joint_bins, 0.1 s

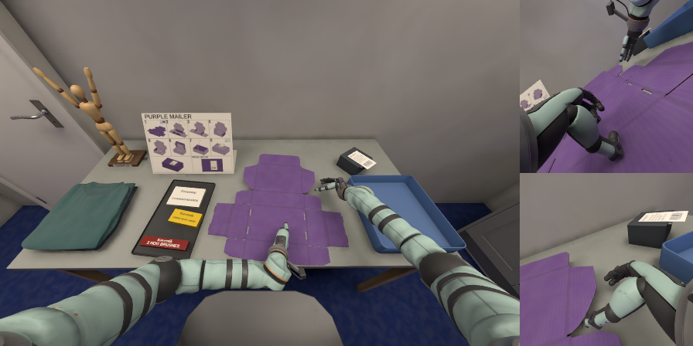R joints 29 37 -32 62 66 -24 70, 596 -276 52, 36 74 -57, 79 -56 -24, 66, tips 12 0 105, 18 79 106, 4 79 105. L joints 34 7 -84 82 -9 -82 126, 369 -99 13, 37 -21 -91, -92 9 -39, 26, tips 13 -13 91, 13 -67 91, 5 -36 63. Torso joints 326. Base. Head 0 45. Camera 96 0 685, 67 0 -74, 0 -100 0

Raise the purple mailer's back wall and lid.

128 128 128 128 128 128 128 209 128 128 128 128 128 128 128 128 128 128 128 128 128 128 128 128 114 128 128 128 128 128 128 128 128 128 128 128 128 128 128 128
